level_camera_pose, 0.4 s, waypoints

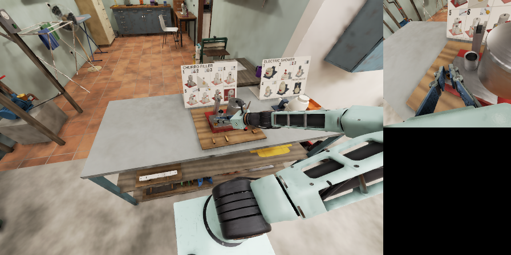R 162 554 545, -60 58 55, 67 0 74, 13. Base. Camera 656, 0 75 66, 100 0 0
R540639386440558555567500574013 B500500500

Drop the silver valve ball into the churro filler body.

R540643387440558555568500574008
